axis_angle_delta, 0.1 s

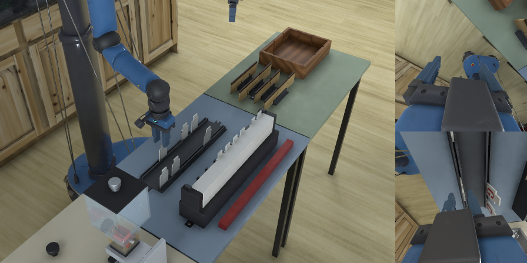R 294 -424 103, 0 1 -100, 87 -49 0, 32. L 500 396 202, 0 0 -100, 0 -100 0, 94. Base. Camera 552 -1627 1202, -8 75 -65, 99 11 0

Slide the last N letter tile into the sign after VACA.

right position: 0.1 -0.1 -1.0; rotation: -0.97 0.23 -0.02 0.1
left position: 0.0 0.0 0.0
base: 0.0 0.0 0.0
